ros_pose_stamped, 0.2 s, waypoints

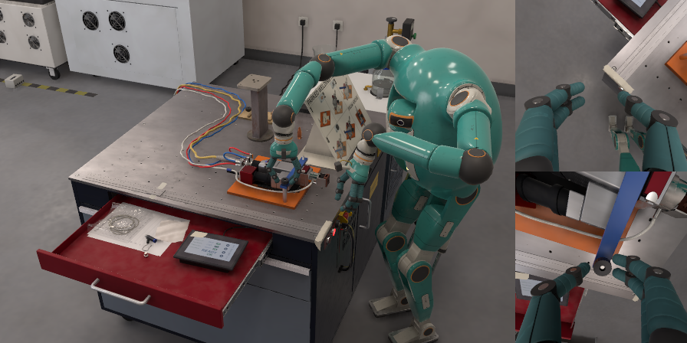R 568 41 907, 0 3 -100, -95 32 1, 31, tips 0 -25 145, 12 24 147, -12 24 146. L 456 273 944, 37 1 -93, 0 -100 -1, 47, tips 0 33 146, 12 -32 146, -12 -31 146. Base. Camera 1083 1636 2002, -22 -82 -54, -96 27 -3
right_pose: {position: {x: 0.5682, y: 0.0405, z: 0.9071}, orientation: {x: -0.584, y: 0.812, z: 0.010, w: 0.008}}
right_gripper: {position: 0.0313}
right_thumb: {thumb_x: 0.0000, thumb_y: -0.0245, thumb_z: 0.1453}
right_index: {index_x: 0.0115, index_y: 0.0239, index_z: 0.1467}
right_middle: {middle_x: -0.0115, middle_y: 0.0239, middle_z: 0.1465}
left_pose: {position: {x: 0.4563, y: 0.2733, z: 0.9442}, orientation: {x: -0.982, y: 0.001, z: -0.190, w: 0.003}}
left_gripper: {position: 0.0474}
left_thumb: {thumb_x: 0.0000, thumb_y: 0.0330, thumb_z: 0.1456}
left_index: {index_x: 0.0115, index_y: -0.0315, index_z: 0.1465}
left_middle: {middle_x: -0.0115, middle_y: -0.0314, middle_z: 0.1463}
base: {forward: 0.0000, left: 0.0000, turn_left: 0.000}

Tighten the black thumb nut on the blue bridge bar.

right_pose: {position: {x: 0.5680, y: 0.0427, z: 0.9081}, orientation: {x: -0.771, y: 0.636, z: 0.008, w: 0.007}}
right_gripper: {position: 0.0270}
right_thumb: {thumb_x: 0.0000, thumb_y: -0.0205, thumb_z: 0.1453}
right_index: {index_x: 0.0115, index_y: 0.0199, index_z: 0.1467}
right_middle: {middle_x: -0.0115, middle_y: 0.0199, middle_z: 0.1465}
left_pose: {position: {x: 0.4563, y: 0.2733, z: 0.9444}, orientation: {x: -0.982, y: 0.001, z: -0.191, w: 0.003}}
left_thumb: {thumb_x: 0.0000, thumb_y: 0.0329, thumb_z: 0.1452}
left_index: {index_x: 0.0115, index_y: -0.0311, index_z: 0.1465}
left_middle: {middle_x: -0.0115, middle_y: -0.0313, middle_z: 0.1463}
base: {forward: 0.0000, left: 0.0001, turn_left: 0.000}
